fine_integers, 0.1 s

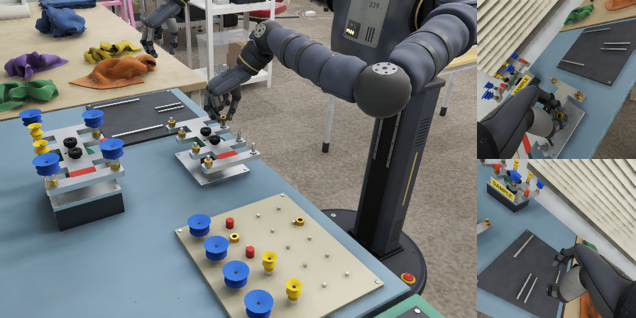R 536 -348 183, 0 0 -100, 100 0 0, 37, tips 15 21 124, 24 72 125, 6 73 125, -10 40 66, -21 39 59. L 500 -47 98, 0 0 -100, -91 41 0, 10, tips 15 -33 124, 24 -59 125, 6 -58 125, -10 -43 56, -22 -42 51. Base. Camera 934 791 547, -42 -74 -52, -87 49 1
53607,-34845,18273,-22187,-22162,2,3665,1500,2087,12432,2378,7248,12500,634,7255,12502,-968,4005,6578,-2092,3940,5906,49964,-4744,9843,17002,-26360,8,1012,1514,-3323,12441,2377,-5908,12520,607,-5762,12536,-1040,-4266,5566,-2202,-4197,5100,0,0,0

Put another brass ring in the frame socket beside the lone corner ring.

53630,-34841,18257,-22185,-22161,5,3677,1488,2068,12411,2376,7254,12498,593,7270,12587,-978,3986,6570,-2145,3958,5865,49985,-4751,9221,17002,-26359,3,0,1589,-4249,12185,2278,-5422,12361,591,-5314,12350,-1062,-4293,5534,-2162,-4193,5098,1,1,1
